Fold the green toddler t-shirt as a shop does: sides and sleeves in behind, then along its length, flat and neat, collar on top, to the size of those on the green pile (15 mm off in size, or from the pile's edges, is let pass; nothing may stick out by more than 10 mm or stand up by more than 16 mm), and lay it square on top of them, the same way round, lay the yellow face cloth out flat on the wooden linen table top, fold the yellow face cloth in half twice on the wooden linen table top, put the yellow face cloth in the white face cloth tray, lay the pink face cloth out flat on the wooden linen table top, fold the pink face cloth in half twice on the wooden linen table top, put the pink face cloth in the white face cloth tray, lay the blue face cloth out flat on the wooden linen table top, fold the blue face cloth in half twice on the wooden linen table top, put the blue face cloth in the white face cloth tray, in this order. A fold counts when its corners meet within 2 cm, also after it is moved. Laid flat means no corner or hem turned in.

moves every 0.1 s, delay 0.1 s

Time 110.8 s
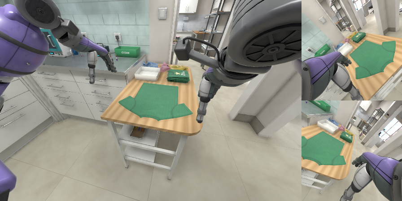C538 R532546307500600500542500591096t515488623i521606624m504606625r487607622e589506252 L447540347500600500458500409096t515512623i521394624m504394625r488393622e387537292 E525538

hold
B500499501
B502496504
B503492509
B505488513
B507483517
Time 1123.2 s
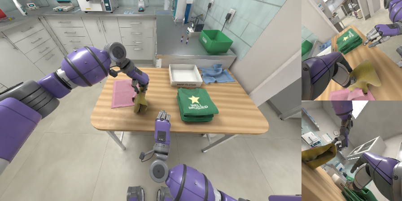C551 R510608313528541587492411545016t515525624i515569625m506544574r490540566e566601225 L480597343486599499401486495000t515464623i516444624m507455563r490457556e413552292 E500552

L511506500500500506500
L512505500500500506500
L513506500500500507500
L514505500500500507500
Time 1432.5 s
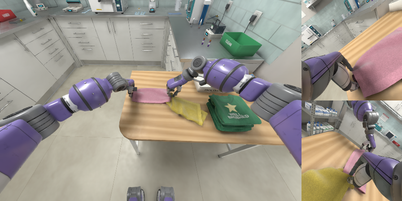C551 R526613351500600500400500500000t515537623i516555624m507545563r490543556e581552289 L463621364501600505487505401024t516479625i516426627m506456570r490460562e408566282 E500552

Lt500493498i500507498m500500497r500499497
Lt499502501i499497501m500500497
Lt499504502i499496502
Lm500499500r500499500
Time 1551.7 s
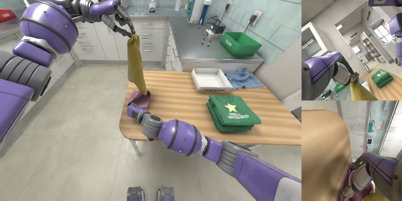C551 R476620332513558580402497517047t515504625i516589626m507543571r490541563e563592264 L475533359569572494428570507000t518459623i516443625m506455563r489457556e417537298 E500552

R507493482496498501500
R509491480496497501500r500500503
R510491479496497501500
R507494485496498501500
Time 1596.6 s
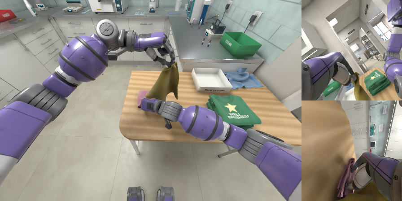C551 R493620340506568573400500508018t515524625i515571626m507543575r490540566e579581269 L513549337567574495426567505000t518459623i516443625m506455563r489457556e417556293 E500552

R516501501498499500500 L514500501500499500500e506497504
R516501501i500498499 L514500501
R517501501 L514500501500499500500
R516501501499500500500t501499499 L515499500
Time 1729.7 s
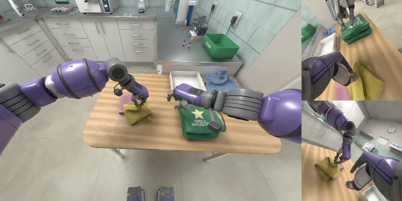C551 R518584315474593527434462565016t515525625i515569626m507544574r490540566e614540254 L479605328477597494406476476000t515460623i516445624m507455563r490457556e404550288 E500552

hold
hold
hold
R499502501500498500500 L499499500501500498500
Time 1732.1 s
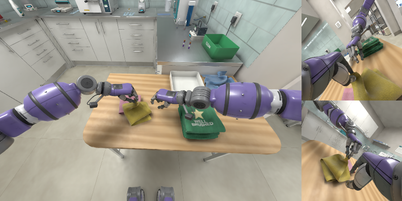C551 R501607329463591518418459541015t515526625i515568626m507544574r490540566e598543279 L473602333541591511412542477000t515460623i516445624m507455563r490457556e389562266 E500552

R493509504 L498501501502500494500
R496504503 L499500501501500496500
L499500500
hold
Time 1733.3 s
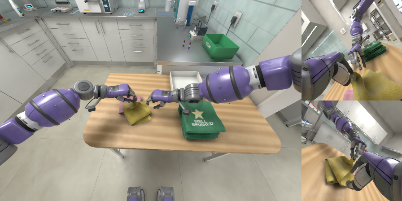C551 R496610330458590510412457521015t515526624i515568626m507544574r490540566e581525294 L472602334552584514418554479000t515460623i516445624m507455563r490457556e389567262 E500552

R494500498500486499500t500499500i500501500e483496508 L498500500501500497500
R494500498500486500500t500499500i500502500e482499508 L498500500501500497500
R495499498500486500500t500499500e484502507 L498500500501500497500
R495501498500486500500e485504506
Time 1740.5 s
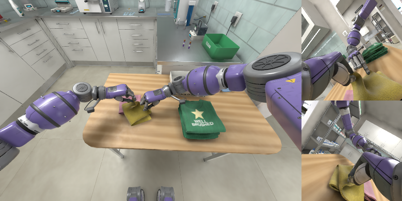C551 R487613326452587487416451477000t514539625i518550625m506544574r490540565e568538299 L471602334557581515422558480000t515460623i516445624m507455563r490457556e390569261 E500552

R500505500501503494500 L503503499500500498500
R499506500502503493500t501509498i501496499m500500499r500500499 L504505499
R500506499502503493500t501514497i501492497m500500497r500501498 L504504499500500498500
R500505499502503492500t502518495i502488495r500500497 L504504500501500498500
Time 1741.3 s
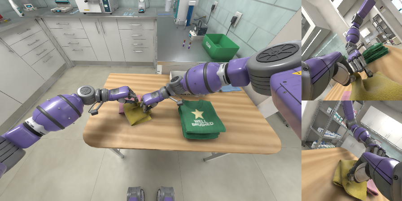C551 R487617326467594493408466482000t514544625i522550626m506544569r490541561e567533300 L474605334559579515424561480000t515460623i516445624m507455563r490457556e392571261 E500552

R504501494501504496500t502514496m500500497r500501497 L504503500e502502500
R503501494500504496500i497487495m500500497r500501497 L503503500e502502501
R504502494500503496500m500500497 L504503500e502502501
R504501495500503496500r500501498 L504502500e502502501
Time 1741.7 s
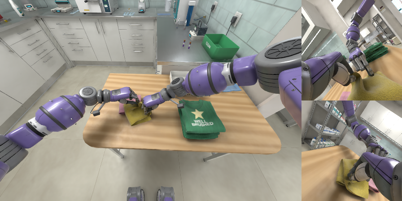C551 R489617323472596496405472487000t511545625i518551626m506544566r490541557e570530299 L475606333559579515424561480000t515460623i516445624m507455563r490457556e392572261 E500552

R504500495501504497500m500501498 L504502500e502501501
R503501493500503498500m500501498r500502499 L504503500
R503500494500502498500 L503502500
R503501494500502499500 L503501500
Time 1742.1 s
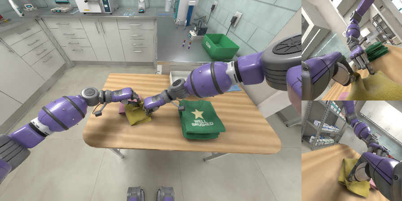C551 R491617321476597497403475491000t510544625i517550625m506545564r490543556e571528299 L477607333559579515424561480000t515460623i516445624m507455563r490457556e393573261 E500552

R503501494500502499500 L503502500500500501500
R503501494500502499500 L504502500
R503500494500502499500 L503501500499500501500
R503501494500502499500 L503501500499500501500
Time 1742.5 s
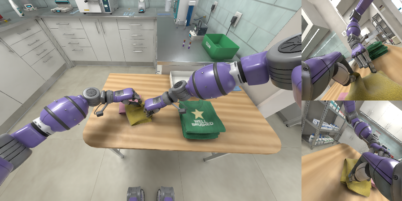C551 R492618319477597498403477494000t510544625i517550625m506545563r490544555e573527298 L478608333559580515423561480000t515460623i516445624m507455563r490457556e394573262 E500552

R503501494500502499500 L503501500
R503500495500502499500 L503502500500500501500
R503500495500502499500 L503502500
L502501500500500501500
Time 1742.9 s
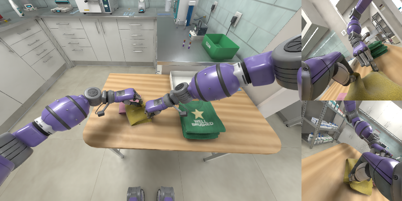C551 R493618316478598499402478497000t510544625i517550625m506545563r490544555e575526297 L479609333558580515422559479000t515460623i516445624m507455563r490457556e394573263 E500552

hold
R500500500
L500500500
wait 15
R500494500t506513496i502488495r500499501
R500488500t506509497i501492497m500498503r500498504 L500500500500500501500
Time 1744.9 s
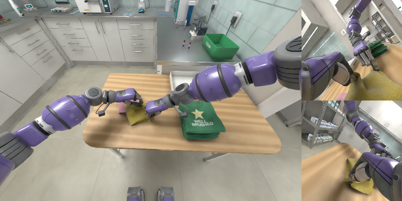C551 R493618316479598499402479497000t510544625i517550625m506545563r490544555e575525297 L480609333557581515422559479000t515460623i516445624m507455563r490457556e394573263 E500552

R500484500t506498500i500503500m500497506r500499505
R501484499t506499499i500501500m500499509r500498507 L500500500500500501500
R507482497500501500500t504494500i499506500m500500507r500498507 L500500501500500501500
R513480494500503500500t503498500i499502500m500501505r500499505 L501500501500500502500
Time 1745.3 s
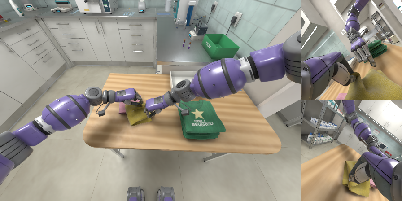C551 R494613316479598499402479497000t512542625i517552625m506543569r490542561e576520297 L480609333556581514421558479000t515460623i516445624m507455563r490457556e394572263 E500552

R517478493500504500500t502493500i499507500
R517478492500504500500t501498500i500502500r500500501 L501499500499500502500
R517478492500504500500t500493500i499507500 L501500501498500506500
R517479493500504500500t500498500i500502500 L503499502497500511500
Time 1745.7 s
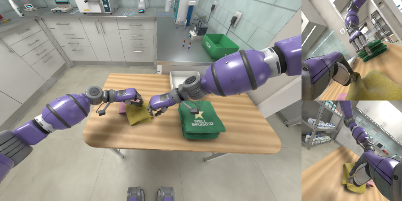C551 R500604313479598501402479502000t515536624i516558625m506544574r490540566e583513292 L480609334554583514420556479000t515460623i516445624m507455563r490457556e394571264 E500552

R518478493500504499500t500493500i499507500 L504498503497500514500
R517479493500504499500t501498500i500502500 L504498503496500515500
R515483496500503500500t500494500i499506500e515488483 L504499502496500515500e502477521
R513489499t500498500i500502500e515497486 L504499502496500514500
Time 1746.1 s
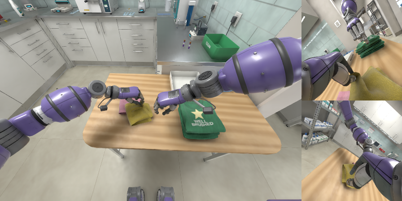C551 R507594310479598503403479509007t515531625i515563625m506544574r490540566e591503283 L481609335536593509410538477000t515460623i516445624m507455563r490457556e394562273 E500552

R513491502499501501500t500496500i500504500e513500488 L504499503496500514500
R513491502t500498500i500502500e512499488 L504499503496500515500
R512490502500501500500e512501488 L504500503497500515500
R512491501t500499500i499501500e513501487 L504501501496500514500
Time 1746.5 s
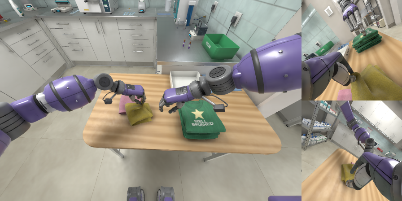C551 R512591310478598502403478510013t515527624i515566625m506544574r490540566e595503279 L481609335519598505405520475000t515460623i516445624m507455563r490457556e396557279 E500552

R512491501500501501500 L503502501496500514500
R512492502t500499500i500501500 L503502502496500514500
R512491502e512502487 L504501502497500514500
R512491502500501500500t500499500i500501500 L503501502497500514500
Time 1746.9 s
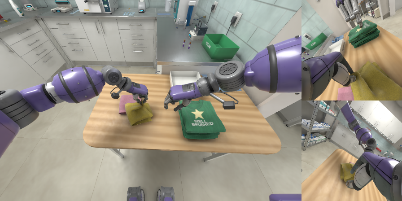C551 R517587311477597503403477511014t515526624i515567625m506544574r490540566e600503274 L482610336499600500403499475000t515460623i516445624m507455563r490457556e402553286 E500552

R513491502i500501500 L503502501497500514500
R513491501500501501500i500501500 L503502502496500514500
R512491501e511504486 L504502501496500514500
R512491502500501501500t501499500i500501500e512509486 L504502502496500514500
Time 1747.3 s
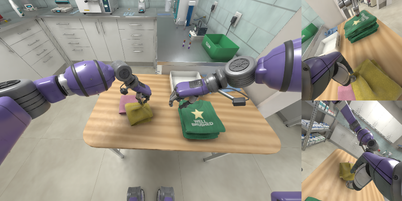C551 R522583311477597503403477512015t515526624i515568625m506544574r490540566e604504269 L482611336480598495405479475000t515460623i516445624m507455563r490457556e410549292 E500552

R512491502t500499500e512510486 L504503501497500514500
R512491502500501500500t500499500e510508487 L503501502497500513500
R507495501 L502502501498500508500
L501501500499500503500
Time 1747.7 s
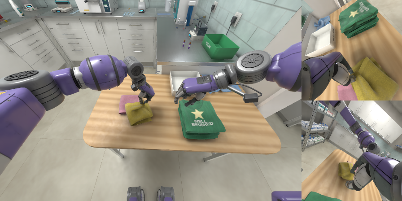C551 R527580312476597503404476514016t515525624i515569625m506544574r490540566e609507263 L483611337462592490411460476000t515460623i516445624m507455563r490457556e419546297 E500552

hold
R500500500
Lt501488496i502511496m500500501
L502500500t502477490i504521490m500500502r500500501
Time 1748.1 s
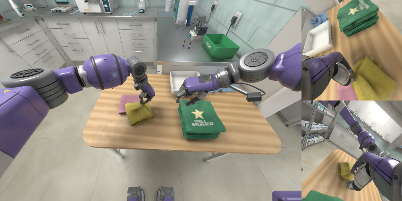C551 R528579312476597503404476514017t515525624i515569625m506544574r490540566e609507262 L483611337459591489412458477000t515460623i516445624m507455563r490457556e421546298 E500552

L503501501t504472486i506527486m500500501
L503500501501500498500t503477490i504522490r499500500
L503500501501500496500t502480491i503519491m500500499r500500499
L502499500501500495500t501486494i502514494m500500502r500501501
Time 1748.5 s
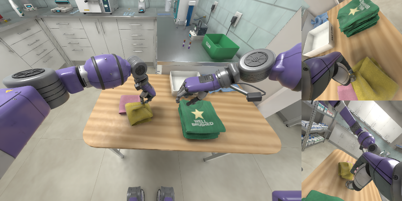C551 R528579312476597503404476514017t515525624i515569625m506544574r490540566e609507262 L484611337460591489412459477000t516460623i516446624m507455564r490457557e421546298 E500552

L502499500501500495500t499497499i499503499m500501505r500501505
L502499501502500494500t498507501i497494501m500503508
L502499501502500494500t500507501m500500504r500501506
L502499500501500495500t500511501i499490501m500500502r500501505
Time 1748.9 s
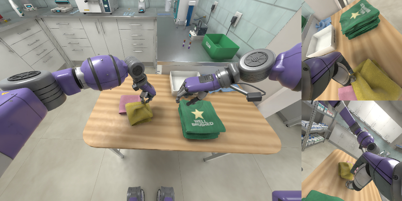C551 R528579312476597503404476514017t515525624i515569625m506544574r490540566e609507262 L485611337467594491409466476000t515461624i516444625m507457569r490458561e419548297 E500552

L501499500501500495500t500504500i499496500m500500502r500501504
L502500501501500495500t500506500i499494500m499501503
L502499501502500495500t500501500i500499500m499500502
L502494500501500495500t500504500i500496500m500499502
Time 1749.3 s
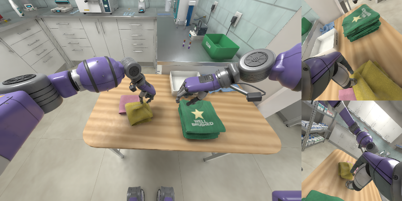C551 R528579312476597503404476514017t515525624i515569625m506544574r490540566e609507262 L486611337474596493407473475008t515470624i515437625m507457572r490460566e416549295 E500552

L502489500501500496500t500502500
L503486501501500497500t500503500i500497500
L504486501501500497500t500502500
L503486501501500497500t500503500i499498500
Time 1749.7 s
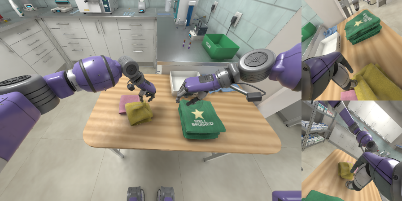C551 R528579312476597503404476514017t515525624i515569625m506544574r490540566e609507262 L488607338479598495406479475014t515473624i515433625m507456574r490460566e414549294 E500552

L500487500501500497500t500501500e494493499
L487487496501498496500i500499500e481493492
L473488490501497495500e467495483
L464489487501496494500
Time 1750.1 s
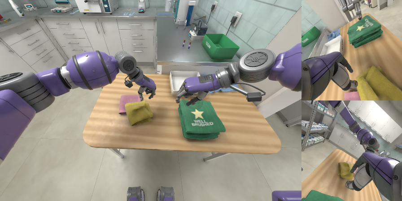C551 R528579312476597503404476514017t515525624i515569625m506544574r490540566e609507262 L487601337484599496405484474017t515475624i515431625m507456574r490460566e410546293 E500552

L463489486502496494500t501499500i500501500
L464489487502496494500
L465489487501496494500t500499500i499500500
L465489487501496494500t500495499i500504499m500500499r500500499
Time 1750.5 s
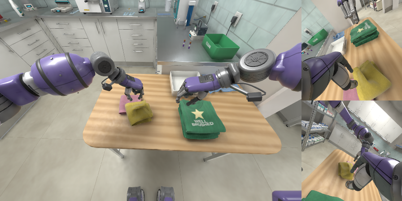C551 R528579312476597503404476514017t515525624i515569625m506544574r490540566e609507262 L473597332493600499405493468016t515474624i515432625m507456574r490460566e394545282 E500552

L464489486502495494500t500499500i500501500m499500500r501500500
L465492483502494494500
L467497480502493494500m500500501r500500501
L469499479503492494500
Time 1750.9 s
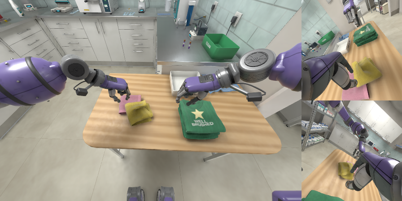C551 R528579312476597503404476514017t515525624i515569625m506544574r490540566e609507262 L459592326501600501408502461013t515472624i515433625m506456574r490460566e381542268 E500552

L468499478504492493500
L468499478503492493500
L469499478503492494500t500499500
L468499478503492494500i500501500
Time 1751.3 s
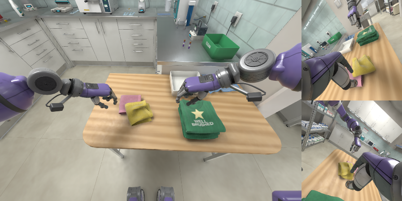C551 R528579312476597503404476514017t515525624i515569625m506544574r490540566e609507262 L446592318510599507413512452014t515473624i515433625m506456574r490460566e372537249 E500552

L470499480503493494500
L481500487502495496500
L493500495t500501500
hold
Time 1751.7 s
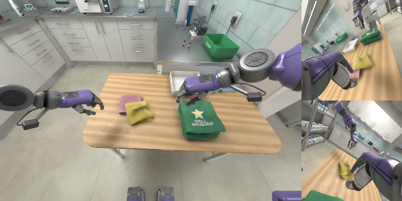C551 R528579312476597503404476514017t515525624i515569625m506544574r490540566e609507262 L435591310517598512420521444012t515472624i515434625m506456574r490460566e368529234 E500552

hold
L505500501498498501500t500501500i500499500
L511500502497495502500t500502500i500498500
L515500504497492502500
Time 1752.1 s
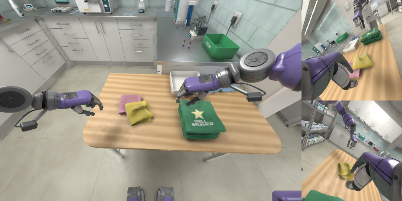C551 R528579312476597503404476514017t515525624i515569625m506544574r490540566e609507262 L435591310516598512420520443014t515473624i515433625m506456574r490460566e368529233 E500552

R500500500 L516500505497490503500t500503500i500497500
L518501505496489503500t500502500
L520501505496488504500t500502500i499498500
L521501506496487504500t500502500i499498500e506511525
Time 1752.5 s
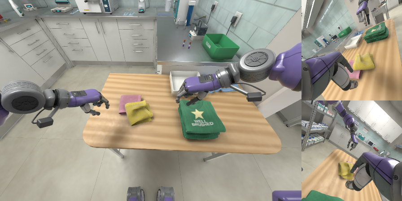C551 R528579312476597503404476514017t515525624i515569625m506544574r490540566e609507262 L442592312511599508428514432018t515476624i516430625m506456575r490460566e369533239 E500552

L522501508495486504500t500503500i500498500
L522501509495485504500t500503500i500497500
L523502509495484504500
L522502509497483503500t500503500i500497500
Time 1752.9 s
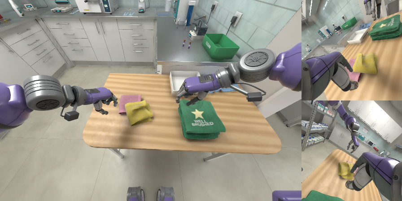C551 R528579312476597503404476514017t515525624i515569625m506544574r490540566e609507262 L450592314504600503441505419022t515479624i515428625m506456575r490460566e372538251 E500552

L522503510498482502500
L523504510500482501500i500498500
L522505510502482501500t500502500i500498500
L522506511502481500500
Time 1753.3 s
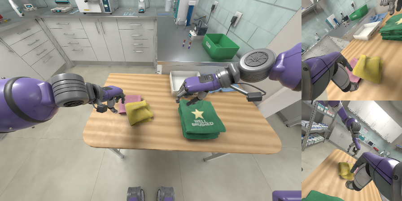C551 R528579312476597503404476514017t515525624i515569625m506544574r490540566e609507262 L460594319501600501465501406026t515481624i515425625m506456575r490460566e383548267 E500552

L522507511502481500500t500502500i500498500
L521508511502482500500
L520509511503482500500t501502500
L518510511502482500500i500499500
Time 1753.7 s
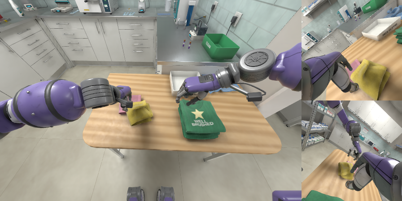C551 R528579312476597503404476514017t515525624i515569625m506544574r490540566e609507262 L468596323500600503488503401029t515483624i515423625m506456575r490460566e392555275 E500552

L518510510502483500500i500499500
L517510510504485501500t500501500
L515510509506486501500e529512513
L513511508507487501500e526510510
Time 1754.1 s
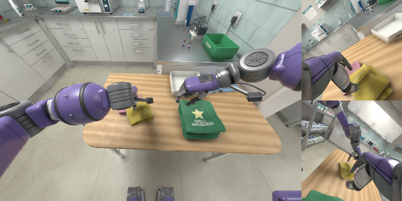C551 R528579312476597503404476514017t515525624i515569625m506544574r490540566e609507262 L475600327499600507512507401031t515484624i515422625m506456575r490460566e405562283 E500552

L512511507507488502500
L511511506506489502500
L510511506506490502500
L508510506505492501500
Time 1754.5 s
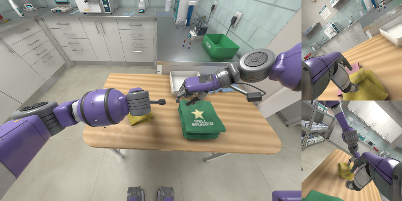C551 R528579312476597503404476514017t515525624i515569625m506544574r490540566e609507262 L480605331495599516529516406031t515485624i515422625m506456575r490460566e415567286 E500552

L506510504504493501500
L503510502503496501500
L501511501
L501511500
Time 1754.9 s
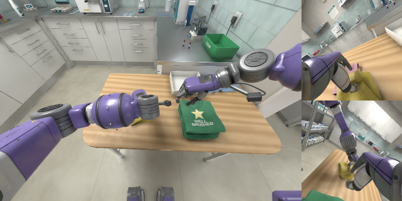C551 R528579312476597503404476514017t515525624i515569625m506544574r490540566e609507262 L482609333491597521538522410031t515485624i515422625m506456575r490460566e422570287 E500552

L500511500501500500500i500499500
L500511500
L500511500
L500511499501500501500
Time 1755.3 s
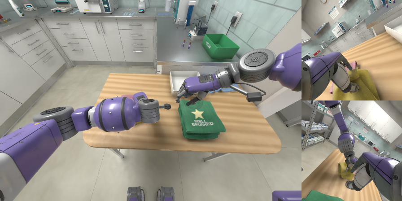C551 R528579312476597503404476514017t515525624i515569625m506544574r490540566e609507262 L482614333491597522538524411031t515485624i515421625m506456575r490460566e422573285 E500552

L500510499t500503500i500498500
L501506499500500500500
L501503499499499499500t500504500i500498500
L502501498t500506500i500496500
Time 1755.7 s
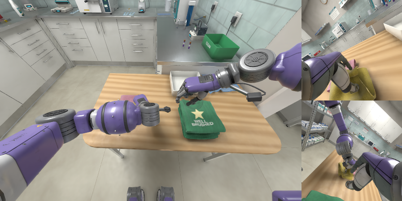C551 R528579312476597503404476514017t515525624i515569625m506544574r490540566e609507262 L483617333490597523538525411033t515485624i515420625m506456575r490460566e422574284 E500552

L502501498498499499500i500497500e502498502
L502501498498499499500t500508500i500495500
L501500498499498500500
L501501498499498500500t500510500i500496500
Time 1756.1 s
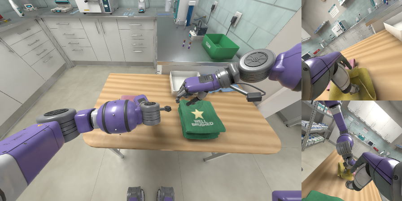C551 R528579312476597503404476514017t515525624i515569625m506544574r490540566e609507262 L483617332491597521539522411038t515489624i515416625m506456575r490460566e423573285 E500552

L502500498i500499500
L502500498499499499500t501510500i500497500
L502500498498499499500t501509499
L501501498t501508499i500496500
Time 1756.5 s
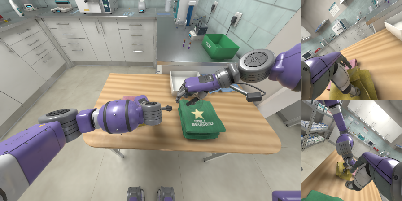C551 R528579312476597503404476514017t515525624i515569625m506544574r490540566e609507262 L484617331492598519541521411048t515497624i515412625m506456575r490460566e424574285 E500552

L501501498499499500500t501508499i500496500
L502501498499498500500
L502500498499498499500t500506499i500497500
L502500498499498499500t500505499i500497500
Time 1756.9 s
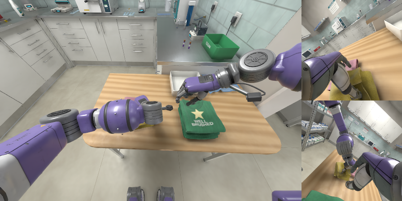C551 R528579312476597503404476514017t515525624i515569625m506544574r490540566e609507262 L484617330492598517543519412057t515504624i515407625m506456575r490460566e425574285 E500552

Lt500505500i500496500
L501501499499499500500i500497500
L502500498499499500500t501504500i500497500
L502500498499499499500i500497500
